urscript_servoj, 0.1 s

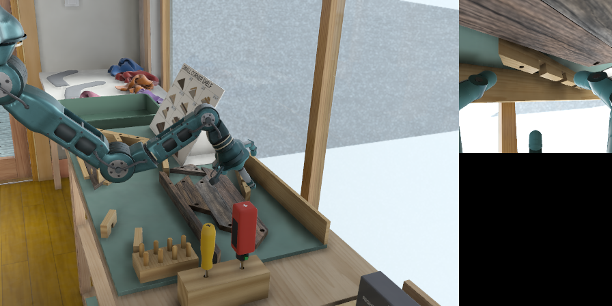R joints 8 41 82 -9 -90 -87, 704 -27 105, 56 45 -69, -13 88 46, 104, tips 0 -61 152, 52 30 152, -52 30 152. Torso joints 602. Base. Camera 116 -1229 725, 38 84 -39, 92 -39 4
servoj([0.1397, 0.7234, 1.4266, -0.1484, -1.5747, -1.5136])
rq_move(76)
set_thumb([0.000, -0.061, 0.152])
set_index([0.052, 0.030, 0.152])
set_middle([-0.052, 0.030, 0.152])
set_torso([0.602])
set_base([0.000, 0.000, 0.0000])

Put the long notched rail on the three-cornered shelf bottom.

servoj([0.1219, 0.7558, 1.3671, -0.1578, -1.5202, -1.6665])
rq_move(89)
set_thumb([0.000, -0.057, 0.152])
set_index([0.048, 0.028, 0.152])
set_middle([-0.048, 0.028, 0.152])
set_base([0.000, 0.000, 0.0001])
